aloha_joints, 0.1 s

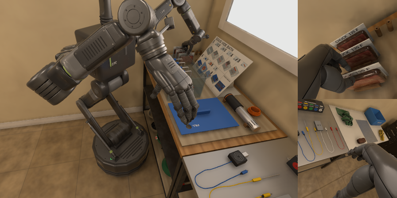R joints 109 41 -65 78 -108 97 -148, 569 -264 428, 0 0 -100, 100 0 0, 96, tips 15 -12 123, 21 106 124, 4 106 125, -13 107 122, -28 104 102. L joints -19 127 -40 92 -72 67 -37, 174 686 118, -6 4 -100, 88 -47 -7, 5, tips 15 -32 124, 15 -61 125, 6 -44 74, -10 -40 66, -21 -39 59. Torso joints 283. Base. Camera 707 -554 719, -45 60 -66, 78 62 4
[-0.327, 2.218, -0.691, 1.609, -1.254, 1.163, -0.648, 0.05, 0.015, -0.032, 0.124, 0.015, -0.061, 0.125, 0.006, -0.044, 0.074, -0.010, -0.040, 0.066, -0.021, -0.039, 0.059, 1.896, 0.717, -1.138, 1.358, -1.880, 1.691, -2.580, 1.00, 0.015, -0.012, 0.123, 0.021, 0.106, 0.124, 0.004, 0.106, 0.125, -0.013, 0.107, 0.122, -0.028, 0.104, 0.102, 0.283, 0.000, 0.000, 0.000]

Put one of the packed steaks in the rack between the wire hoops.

[-0.327, 2.217, -0.691, 1.608, -1.254, 1.164, -0.649, 0.02, 0.015, -0.036, 0.124, 0.015, -0.058, 0.125, 0.006, -0.044, 0.074, -0.010, -0.040, 0.067, -0.021, -0.039, 0.059, 1.896, 0.716, -1.138, 1.358, -1.881, 1.691, -2.579, 1.00, 0.015, -0.012, 0.123, 0.021, 0.106, 0.124, 0.004, 0.106, 0.125, -0.013, 0.107, 0.122, -0.028, 0.104, 0.102, 0.283, 0.000, 0.000, 0.000]
